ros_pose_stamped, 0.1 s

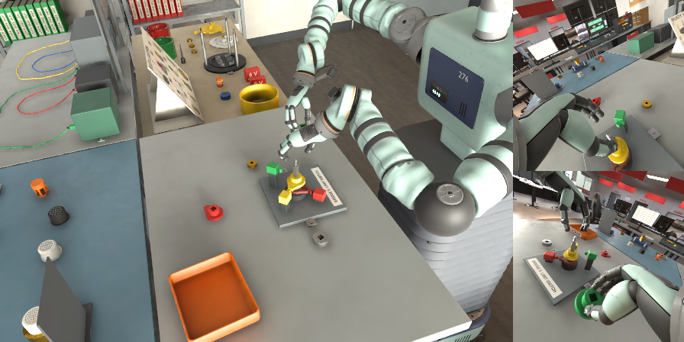R 396 -205 107, -12 38 -92, 95 32 1, 22, tips 12 23 104, 21 57 105, 5 56 105. L 474 -38 153, 0 -39 -92, -100 1 0, 42, tips 13 -12 105, 20 -67 105, 5 -67 105. Base. Camera 736 682 754, -16 -74 -65, -96 27 -7
right_pose: {position: {x: 0.3957, y: -0.2046, z: 0.1069}, orientation: {x: -0.570, y: -0.796, z: -0.122, w: 0.163}}
right_gripper: {position: 0.0217}
right_thumb: {thumb_x: 0.0117, thumb_y: 0.0225, thumb_z: 0.1040}
right_index: {index_x: 0.0211, index_y: 0.0573, index_z: 0.1053}
right_middle: {middle_x: 0.0050, middle_y: 0.0565, middle_z: 0.1050}
left_pose: {position: {x: 0.4739, y: -0.0384, z: 0.1529}, orientation: {x: 0.691, y: -0.696, z: 0.138, w: 0.140}}
left_gripper: {position: 0.0420}
left_thumb: {thumb_x: 0.0126, thumb_y: -0.0121, thumb_z: 0.1046}
left_index: {index_x: 0.0202, index_y: -0.0666, index_z: 0.1053}
left_middle: {middle_x: 0.0055, middle_y: -0.0667, middle_z: 0.1055}
base: {forward: 0.0000, left: 0.0000, turn_left: 0.000}

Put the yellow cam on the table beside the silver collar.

right_pose: {position: {x: 0.3932, y: -0.2105, z: 0.0643}, orientation: {x: -0.566, y: -0.800, z: -0.115, w: 0.163}}
right_gripper: {position: 0.0066}
right_thumb: {thumb_x: 0.0157, thumb_y: 0.0445, thumb_z: 0.0970}
right_index: {index_x: 0.0181, index_y: 0.0453, index_z: 0.1023}
right_middle: {middle_x: 0.0050, middle_y: 0.0465, middle_z: 0.1020}
left_pose: {position: {x: 0.4751, y: -0.0398, z: 0.1514}, orientation: {x: 0.691, y: -0.695, z: 0.140, w: 0.140}}
left_thumb: {thumb_x: 0.0126, thumb_y: -0.0115, thumb_z: 0.1046}
left_index: {index_x: 0.0202, index_y: -0.0664, index_z: 0.1053}
left_middle: {middle_x: 0.0055, middle_y: -0.0666, middle_z: 0.1054}
base: {forward: -0.0001, left: -0.0001, turn_left: -0.001}
